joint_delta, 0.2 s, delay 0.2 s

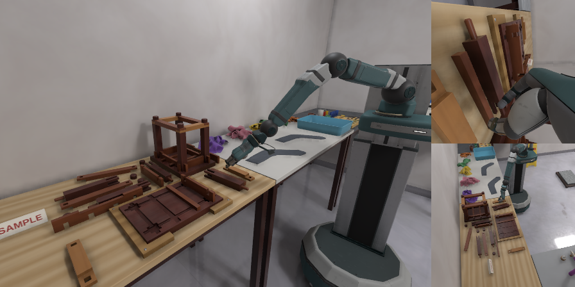R joints 41 66 76 -13 -52, 606 -493 860, -1 -61 -79, 100 -4 1, 11, tips 15 28 124, 15 65 126, 7 43 75. Torso joints 701. Base. Camera 1292 39 1267, -70 -63 -33, -67 74 0

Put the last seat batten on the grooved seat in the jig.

R492525480488482501t500500500i500500500m500500500 B500500500
